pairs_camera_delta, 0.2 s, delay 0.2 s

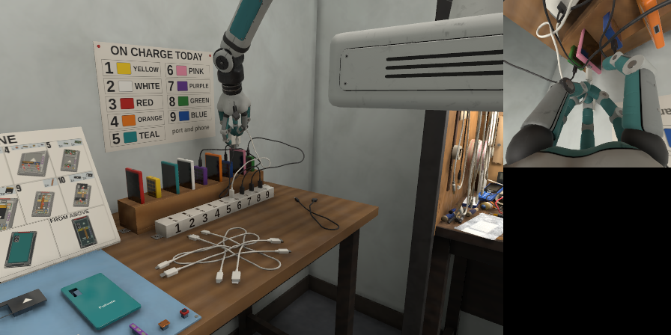R -48 -116 1109, 7 78 63, -68 -43 60, 0, tips 0 -4 144, 48 -16 147, 4 6 144, -6 11 147, -9 0 147. Base. Camera 354, -1 -97 -23

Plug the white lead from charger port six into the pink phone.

position x=-2 y=+3 z=+8 thumb thumb_x=+0 thumb_y=+13 thumb_z=-9 index index_x=+0 index_y=+0 index_z=+0 middle middle_x=-9 middle_y=-11 middle_z=-9 ring ring_x=+6 ring_y=-13 ring_z=-8 little little_x=+13 little_y=+1 little_z=-8 | base forward=+0 left=+0 turn_left=+0.0
